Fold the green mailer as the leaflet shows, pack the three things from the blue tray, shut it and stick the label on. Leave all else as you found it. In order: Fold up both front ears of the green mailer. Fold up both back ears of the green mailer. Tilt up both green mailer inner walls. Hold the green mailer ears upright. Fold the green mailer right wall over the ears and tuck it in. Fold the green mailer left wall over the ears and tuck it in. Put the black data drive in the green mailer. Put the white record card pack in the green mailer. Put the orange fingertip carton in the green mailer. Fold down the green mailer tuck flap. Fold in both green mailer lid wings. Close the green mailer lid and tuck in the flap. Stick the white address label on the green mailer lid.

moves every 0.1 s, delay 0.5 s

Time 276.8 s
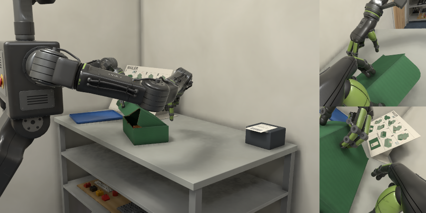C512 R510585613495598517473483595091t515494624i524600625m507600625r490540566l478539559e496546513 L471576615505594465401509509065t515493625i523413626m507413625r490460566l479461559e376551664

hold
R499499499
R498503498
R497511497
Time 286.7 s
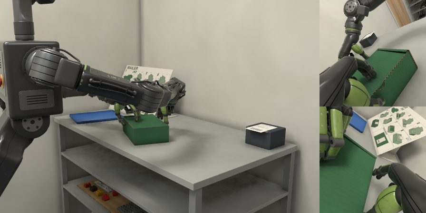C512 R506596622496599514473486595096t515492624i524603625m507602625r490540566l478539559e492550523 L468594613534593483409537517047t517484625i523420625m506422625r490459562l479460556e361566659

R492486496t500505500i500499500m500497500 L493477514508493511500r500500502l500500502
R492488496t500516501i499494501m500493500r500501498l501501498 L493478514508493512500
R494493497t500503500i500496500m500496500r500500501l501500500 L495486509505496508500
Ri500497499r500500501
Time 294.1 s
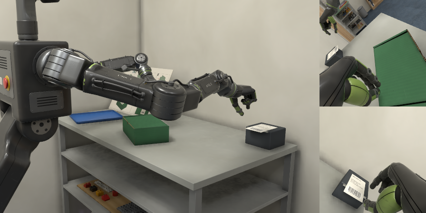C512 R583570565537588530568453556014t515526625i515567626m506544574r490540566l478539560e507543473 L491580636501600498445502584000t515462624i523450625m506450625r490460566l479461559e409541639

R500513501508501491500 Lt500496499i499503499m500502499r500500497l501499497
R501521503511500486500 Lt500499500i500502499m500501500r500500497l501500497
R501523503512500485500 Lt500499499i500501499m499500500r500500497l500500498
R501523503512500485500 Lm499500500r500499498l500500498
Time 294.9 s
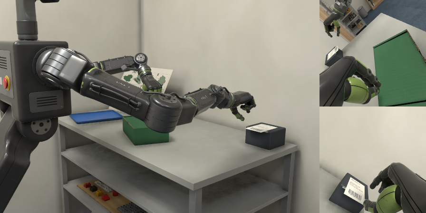C512 R584576566549578539561437549014t515526625i515567626m506544574r490540566l478539560e504552472 L490580637501600498445502584000t515459624i524450625m506451625r490460562l479460556e408541639

R511524510505501493500
R513513515503500497500
R513504513 Ll500500501
R512500511
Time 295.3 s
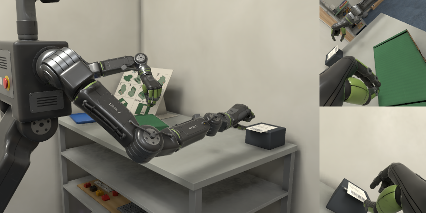C512 R586584568564557552544418535014t515526625i515567626m506544574r490540566l478539560e491577481 L490580637501600498445502584000t515459623i524450625m506451625r490459560l479460554e408541639

R511498509
R507497508
hold
R499498500
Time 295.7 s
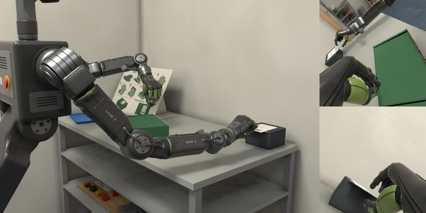C512 R592592573569547555537412529014t515526625i515567626m506544574r490540566l478539560e484584502 L490580637501600498445502584000t515459624i524450625m506450625r490459560l479460554e408541639

hold
Rt500506500i500494500
hold
Rt500506500i500494500
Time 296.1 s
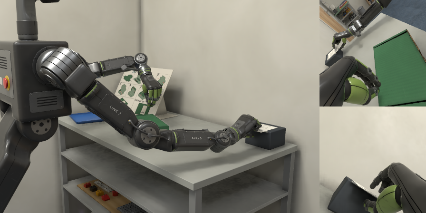C512 R597592576569547555537412529014t515526625i515567626m506544574r490540566l478539560e488578510 L490580637501600498445502584000t515459624i524450625m506450625r490459560l478460555e408541639

Rt500505500i501494500
Rt500505500i501494500
Rt500505500i501493500
Rt500505500i501493500
Rt500505500i500499500
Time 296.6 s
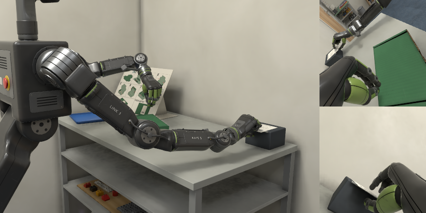C512 R596592576569547555537412529008t515530625i515563626m506544574r490540566l478539560e489578510 L490580637501600498445502584000t515459624i524450625m506450625r490459560l478460555e408541639

Rt500505500i500500499
Rt500504499i501493498r500500499
Rt501507497i502488496m500500498r500500498l501500498
Rt501511495i502485495m500500497r500500497
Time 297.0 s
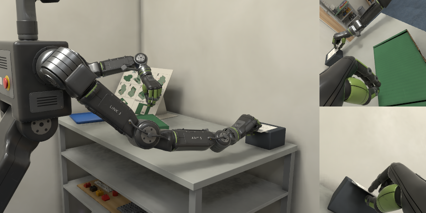C512 R597592576569547555537412529000t515536625i516557626m506544574r490540566l478539560e489578510 L490580637501600498445502584000t515459624i524450625m506450625r490459560l478460555e408541639

Rt501512495m500500497r500500497l501500497
R498499499m500500497r500500497
R498497499m500500497r500500497l501500497
R498494499m500500497r500500497
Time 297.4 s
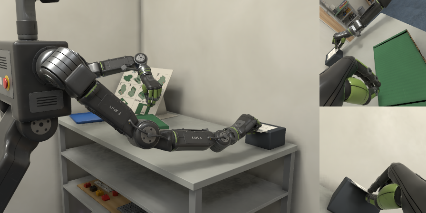C512 R596592576569547555537412529000t515539625i516554626m506544574r490540566l478539560e489578510 L490580637501600498445502584000t515459624i524450625m506450625r490459560l478460555e408541639

R497491499
R496488498m500500497r500501497l500500498
R495485497
R494480495
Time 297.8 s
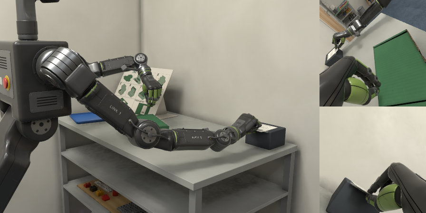C512 R597591576569546555536411529000t515540624i516552626m506544570r490540562l479539557e489577510 L490580637501600498445502584000t515459624i524450625m506450625r490459560l478460555e408541639

R494475494i502490496m500500497r500501498l500501498
R492470493
R489466492
R486464493i501492497m500501499r500501499l500501499
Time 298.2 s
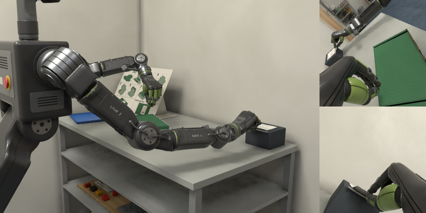C512 R596588576569547555537412529000t515540624i517550625m506544567r490540559l479539554e488578508 L491581637501600498445502584000t515459624i524450625m506450625r490459560l478460555e408541639

R482465495500501499500
R476467499
R470469504500502500500e503495479
R465472508500503500500e501497485
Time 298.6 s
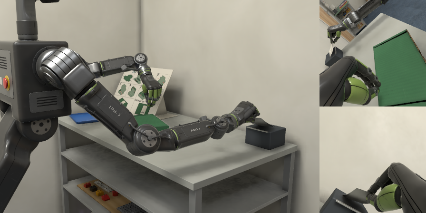C512 R593577573569547555537412529000t515539624i517549625m506544563r490541557l478540552e489580499 L490580637501600498445502584000t515459624i524450625m506450625r490459560l478460555e408541639

R460474512500503500500
R456475514500503500500
R455476515500504500500
R455477516500504500500
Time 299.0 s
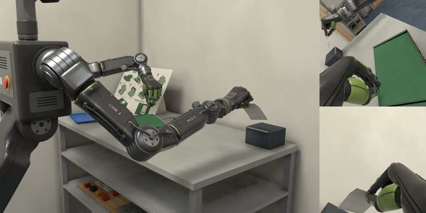C512 R585563572570547554537412529000t515539624i517549625m506545563r490542556l478541551e490578486 L490580637501600498445502584000t515459624i524450625m506450625r490459560l478460555e408541639

R454476517500504500500
R454476516500504499500t502512496r499501499l500501500e496506524
R455477516500504499500e496505527
R455481516500504500500e494506531
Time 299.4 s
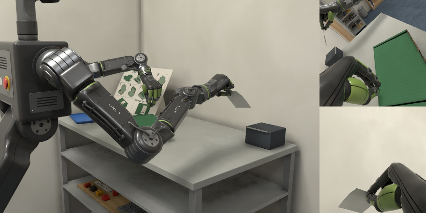C512 R567553577573547550539412527000t515539624i517549625m506545563r490542556l478541551e490578482 L490580637501600498445502584000t515459624i524450625m506450625r490459560l478460555e408541639

R455486516500504500500
R456492516500504500500
R456497515500504500500
R456504515500504500500e479510527
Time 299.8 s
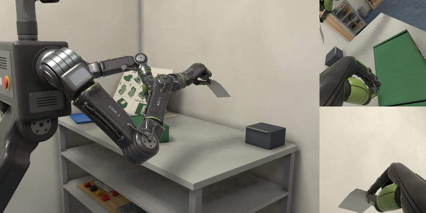C512 R548543584576547545540412524000t515539624i517549625m506545563r490543556l478542551e487581490 L490580637501600498445502584000t515459624i524450625m506450625r490459560l478460555e408541639

R457511515500504500500e485506521
R457516515500504500500e495500515
R458522514500504500500t503512496i501493497e495500513
R459525514500503500500e483506514
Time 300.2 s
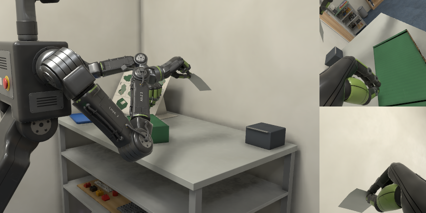C512 R528539591578547541541412522000t515539624i517549625m506545563r489543556l478542551e483585503 L490580637501600498445502584000t515459624i524450625m506450625r490459560l478460555e408541639

R459527514499503500500e474510516
R458527515499504500500e471510517
R458527515500504501500e470509516
R458527514500503501500e471506516
